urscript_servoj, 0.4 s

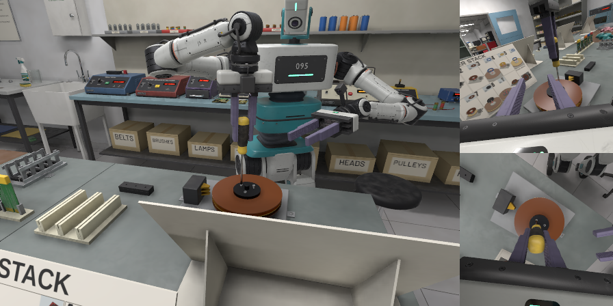R joints 105 58 -85 102 102 -106 50, 433 -301 225, -1 -1 -100, 7 100 -1, 29. L joints 58 31 -74 116 -143 22 22, 450 -141 210, 35 -92 -16, -94 -34 -10, 52. Torso joints 386. Base. Camera 1046 -474 463, -89 20 -41, 22 97 -1
servoj([1.8389, 1.0108, -1.4895, 1.7872, 1.7824, -1.8578, 0.8776]) # right
rq_move(198) # right
servoj([1.0059, 0.5415, -1.2892, 2.0311, -2.4976, 0.3800, 0.3830]) # left
rq_move(152) # left
set_torso([0.386])
set_base([0.000, 0.000, 0.0000])

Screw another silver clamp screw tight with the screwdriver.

servoj([1.8937, 1.0296, -1.5618, 1.7894, 1.8078, -1.8160, 1.8261]) # right
rq_move(217) # right
servoj([1.0086, 0.5408, -1.2892, 2.0306, -2.4955, 0.3813, 0.3835]) # left
set_torso([0.385])
set_base([0.000, 0.000, 0.0001])
